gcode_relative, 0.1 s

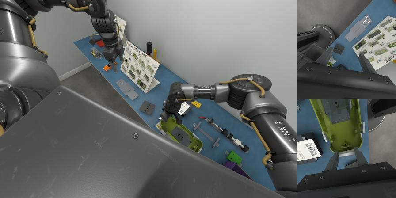R 371 20 945, 0 0 -100, -94 35 0, 47. L 430 381 1219, 0 0 -100, 98 20 0, 80. Base. Camera 109 31 1617, 44 22 -87, 45 -89 0

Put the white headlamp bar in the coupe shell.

T1 G91 G1 X0.4 Y-0.5 Z-6.2 A0.0 B0.0 C-0.3 S37.4
